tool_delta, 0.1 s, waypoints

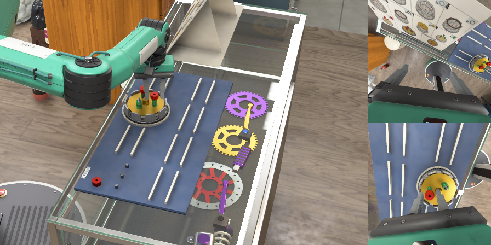R -65 1089 1405, 0 100 0, -100 0 -9, 33. L -61 865 1791, 0 100 0, 0 0 -100, 110. Base. Camera 1170, 1 65 76, 100 -2 0

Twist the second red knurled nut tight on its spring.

R500500500500500469500 L500501500500500500500 B500500500
